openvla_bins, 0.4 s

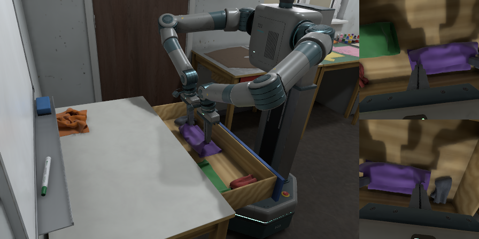R 58 15 1486, 4 85 53, -43 -46 78, 2. L 136 97 1348, 5 85 53, -44 -46 77, 2. Base. Camera 1469, 5 -87 -49

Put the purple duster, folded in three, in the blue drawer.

144 137 142 128 128 128 0 144 137 143 128 128 128 0 128 128 128
